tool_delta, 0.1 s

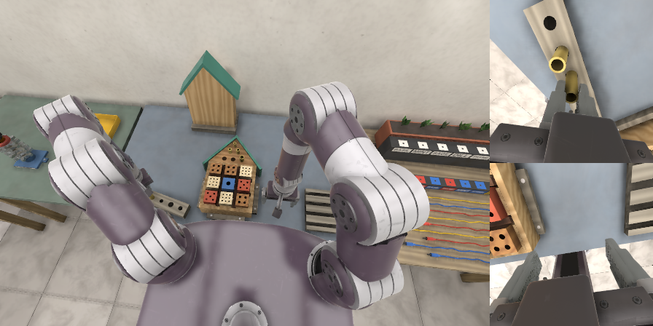R 122 783 279, 0 100 0, 99 0 -11, 94. L -394 845 339, -1 100 -1, 78 1 62, 19. Base. Camera 1761, 0 87 49, 100 0 0

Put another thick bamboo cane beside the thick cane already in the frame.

R500500500500500500500 L500500463500500500482 B500500500
